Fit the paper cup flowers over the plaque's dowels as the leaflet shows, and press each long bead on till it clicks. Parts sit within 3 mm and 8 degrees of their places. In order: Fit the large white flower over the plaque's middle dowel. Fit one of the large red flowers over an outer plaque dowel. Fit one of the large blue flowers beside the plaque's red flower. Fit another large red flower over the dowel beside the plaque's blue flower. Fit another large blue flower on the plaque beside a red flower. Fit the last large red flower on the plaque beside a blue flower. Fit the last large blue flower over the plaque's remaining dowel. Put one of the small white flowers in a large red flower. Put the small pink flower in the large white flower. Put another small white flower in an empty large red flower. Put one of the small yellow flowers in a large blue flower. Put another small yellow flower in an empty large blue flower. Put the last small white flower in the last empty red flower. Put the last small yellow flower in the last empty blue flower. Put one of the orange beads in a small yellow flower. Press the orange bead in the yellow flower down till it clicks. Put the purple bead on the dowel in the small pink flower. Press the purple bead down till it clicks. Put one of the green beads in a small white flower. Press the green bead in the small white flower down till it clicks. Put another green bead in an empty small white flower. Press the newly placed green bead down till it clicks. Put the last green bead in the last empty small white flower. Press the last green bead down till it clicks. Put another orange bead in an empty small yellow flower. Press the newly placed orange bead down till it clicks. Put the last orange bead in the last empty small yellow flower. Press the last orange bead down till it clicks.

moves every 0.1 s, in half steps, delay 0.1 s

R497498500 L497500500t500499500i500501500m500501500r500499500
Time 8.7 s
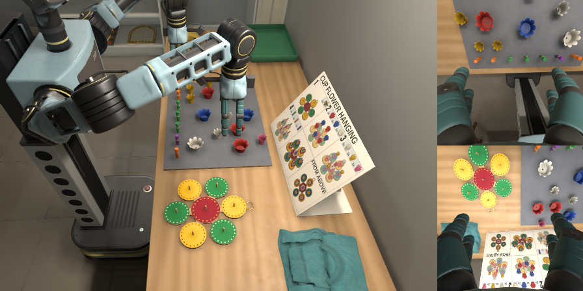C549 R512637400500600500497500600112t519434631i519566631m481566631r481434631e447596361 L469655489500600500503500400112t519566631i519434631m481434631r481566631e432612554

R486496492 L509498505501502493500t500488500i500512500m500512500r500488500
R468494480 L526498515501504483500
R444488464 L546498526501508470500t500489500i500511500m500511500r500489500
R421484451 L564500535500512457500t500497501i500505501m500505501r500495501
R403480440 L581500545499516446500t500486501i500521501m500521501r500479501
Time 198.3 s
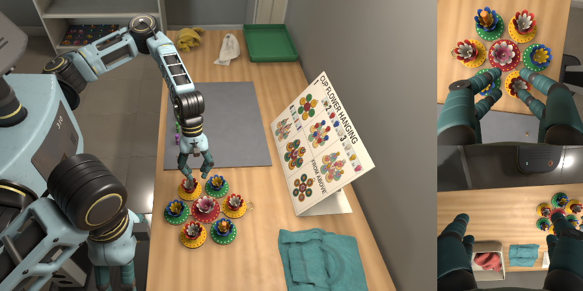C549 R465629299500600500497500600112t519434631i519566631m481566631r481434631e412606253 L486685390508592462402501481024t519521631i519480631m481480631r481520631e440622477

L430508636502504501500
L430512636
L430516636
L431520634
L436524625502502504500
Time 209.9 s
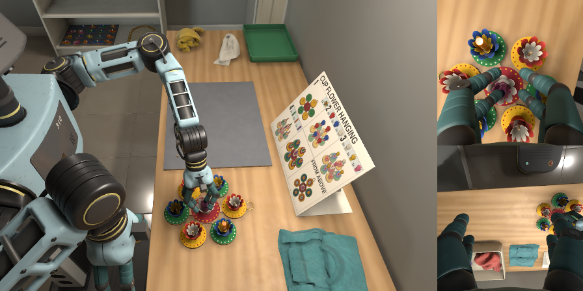C549 R464629299500600500497500600112t519434631i519566631m481566631r481434631e412606254 L493698364512593464404502473025t519521631i519480631m481481629r481520631e456624450

L496522502m500498503
hold
Lm500497504
hold
Lm500496505
hold
L496512502m500495505
L496494502
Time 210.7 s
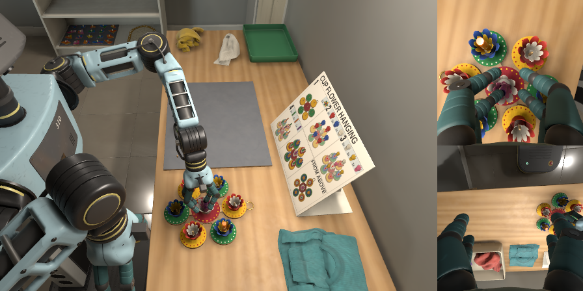C549 R465629299500600500497500600112t519434631i519566631m481566631r481434631e412606254 L493698365512593465404503473025t519521631i519480631m481482630r481520631e456624450

L493474512m500494504
L487452533
L478438564496498502500m500498500
L466440595m500502498
L458454622499498502500m500503497e437480611
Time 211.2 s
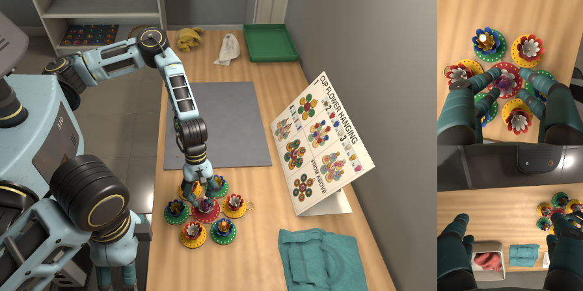C549 R465629298500600500497500600112t519434631i519566631m481566631r481434631e412606254 L492692369511593464404501473025t519521631i519480631m481477634r481520631e454622455

L456468638502498501500e423486615
L456480645502496501500
L454486647
L452494647
L450498649500498503500
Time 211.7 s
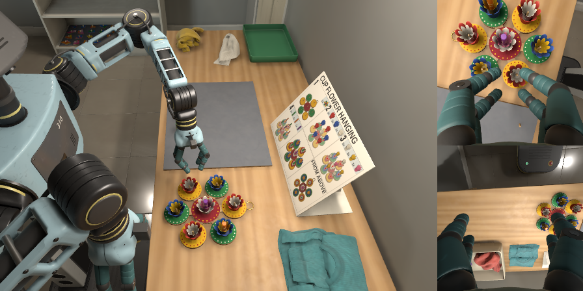C549 R465629299500600500497500600112t519434631i519566631m481566631r481434631e412606254 L484686395512592464404501471025t519521631i519480631m481480631r481520631e438620479

L452504647
L452508647500496503500
L452512647
L452518647
L454522641503498502500
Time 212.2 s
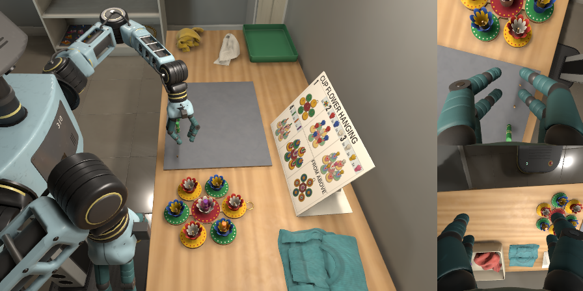C549 R465629299500600500497500600112t519434631i519566631m481566631r481434631e412606254 L475686427513592463405500469025t519521631i519480631m481480631r481520631e407631498

L457528631503498502500
L463532613
L470538588502498501500
L479534560
L487524533
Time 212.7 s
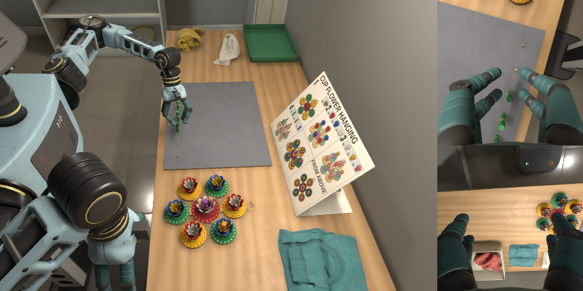C549 R465629299500600500497500600112t519434631i519566631m481566631r481434631e412606254 L468692449513592463405500468025t519521631i519480631m481480631r481520631e390638500

L493512515
hold
hold
hold
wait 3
L500498497
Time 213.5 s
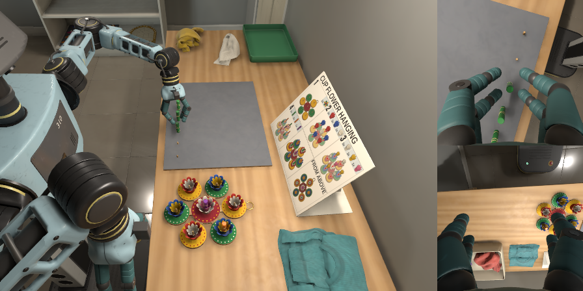C549 R465629299500600500497500600112t519434631i519566631m481566631r481434631e412606254 L467695452512593464405500467025t519521631i519480631m481480631r481520631e389638500

hold
hold
hold
L498512499
L497524500503500500500
L497536500
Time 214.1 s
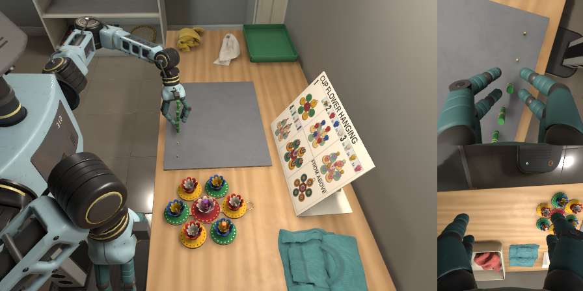C549 R465629299500600500497500600112t519434631i519566631m481566631r481434631e412606254 L467695452512593464406500467025t519521631i519480631m481480631r481520631e389638500

L497540500t500495500i500506500m500506500r500494500
L497536500
L498530499t500495500i500506500m500506500r500494500
Lt500495500i500506500m500506500r500494500
L498510499t500495500i500506500m500506500r500494500
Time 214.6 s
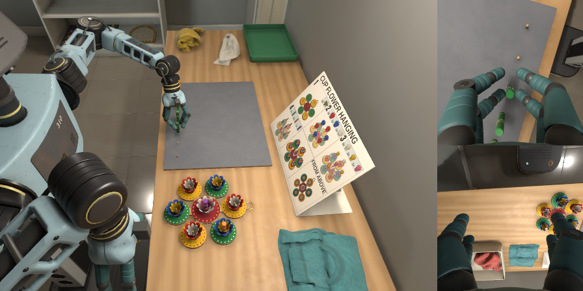C549 R465629299500600500497500600112t519434631i519566631m481566631r481434631e412606254 L467703452512593465405500467012t519514631i519487631m481486631r481514632e390638500

Lt500495500i500506500m500501500r500499500
L497500500t500495500i500506500m500500499
L497492500t500495500i500506500
L497480500t500495500r500499499
L498464499t500498499i500504498m500506498r500493498
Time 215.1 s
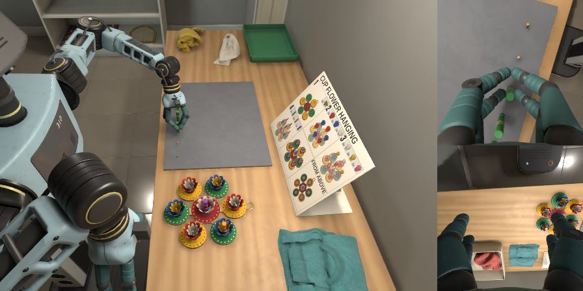C549 R465629299500600500497500600112t519434631i519566631m481566631r481434631e412606254 L467702452512593465405500467000t519507632i519494632m481486631r481514632e390638500

L498452499t500498498i500505497m500507498r500492497
L498460499m500507498
hold
hold
Lr500494498
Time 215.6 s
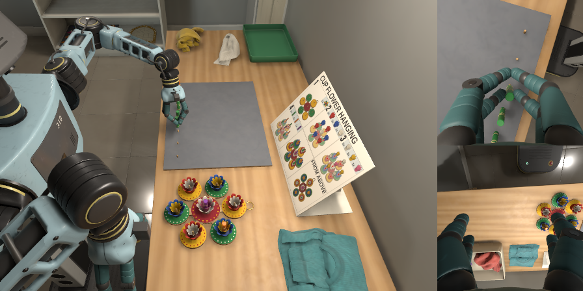C549 R465629299500600500497500600112t519434631i519566631m481566631r481434631e412606254 L467696452512593465406500467000t519508631i519495631m481487631r481512631e389638500

hold
L498498499
L498494499
L501478488
L502460474
L509448446
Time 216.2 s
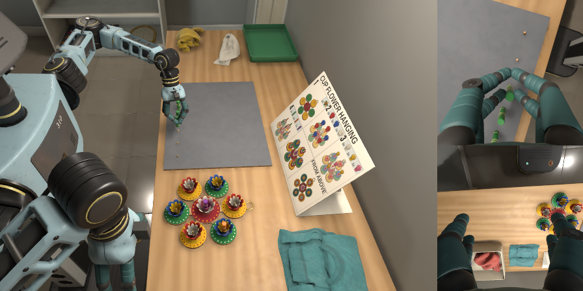C549 R465629299500600500497500600112t519434631i519566631m481566631r481434631e412606254 L467694451512593465406500467000t519508631i519495631m481487631r481512631e389638500

L515446418
L520454389
L523460369
L525470357500498500500
L527476351e630454459
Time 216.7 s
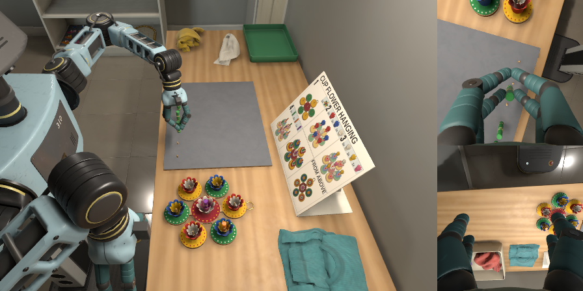C549 R465629299500600500497500600112t519434631i519566631m481566631r481434631e412605254 L471685433512593466406500467000t519508631i519495631m481487631r481512631e401633499

L527482348e634454445
L527488348t500498499i500503498e632454431
L527492348e628460417
L528496347e622464405
L528500347498500499500
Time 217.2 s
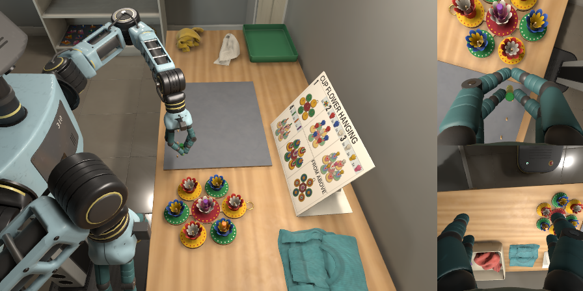C549 R465629299500600500497500600112t519434631i519566631m481566631r481434631e412605254 L477682403512594467406500466000t519508630i519495630m481487631r481512631e427625488

L526504346
L528506347
L527510348
L527514348500498497500
L525518350e559506359
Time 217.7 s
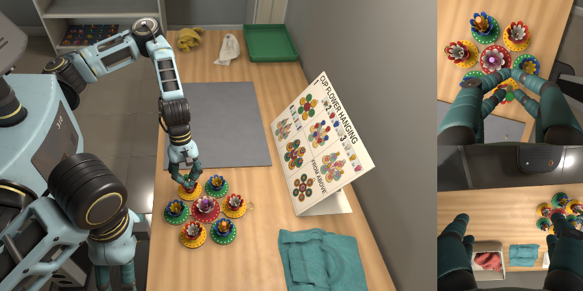C549 R465629299500600500497500600112t519434631i519566631m481566631r481434631e412606254 L484684370511594467406500466000t519508630i519494630m481487631r481512631e452621460

L524524359e546510363
L523528373e531516375
L517534399
L514536427
L508528458
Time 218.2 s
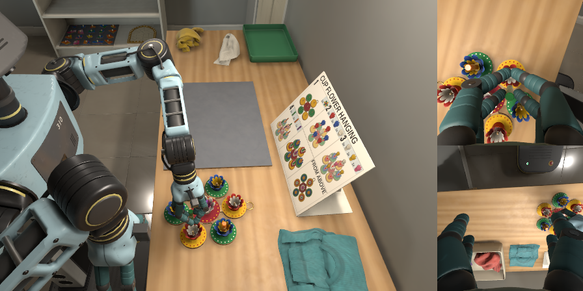C549 R465629298500600500497500600112t519434631i519566631m481566631r481434631e412606254 L488689348512594468406500466000t519508630i519494630m481487631r481512631e458623439

L505516481
L502506494
hold
hold
hold
hold
